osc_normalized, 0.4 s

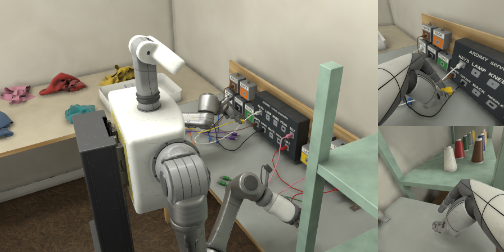R 503 -140 923, 68 18 -71, 26 -97 0, 12, tips 15 31 134, 17 71 135, 7 47 80, -11 43 71. L 543 439 973, 60 -20 -77, -31 -95 0, 1, tips 17 -38 134, 18 -61 136, 7 -49 67, -11 -47 60. Base. Camera -159 -1010 1916, 26 81 -52, 94 -33 -4

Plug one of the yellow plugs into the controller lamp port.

[0.000, 0.000, 0.000, 0.000, 0.000, 0.000, 0.77, 0.000, 0.000, 0.000, 0.000, 0.000, 0.000, 0.000, 0.000, 0.000, 0.000, 0.000, 0.000, 0.288, -0.009, -0.030, -0.002, -0.002, 0.471, 1.00, 0.000, 0.000, 0.000, 0.000, 0.000, 0.000, 0.000, 0.000, 0.000, 0.000, 0.000, 0.000, 0.000, 0.000, 0.000]
